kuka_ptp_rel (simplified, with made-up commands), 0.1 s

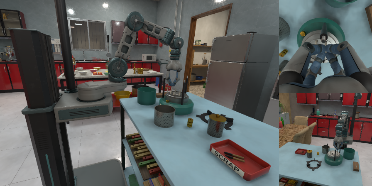R joints -15 22 14 103 0 63 -18, 588 0 176, 0 0 -100, 98 19 0, 2, tips 0 -10 157, 11 0 156, 0 11 157, -10 0 157. Torso joints 578. Base. Camera 72 -758 374, 33 90 -29, 94 -34 2

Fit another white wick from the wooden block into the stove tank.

PTP_REL {A1 -0.01, A2 0.01, A3 0.16, A4 0.22, A5 0.00, A6 -0.38, A7 0.00}
GRIP(0.0)
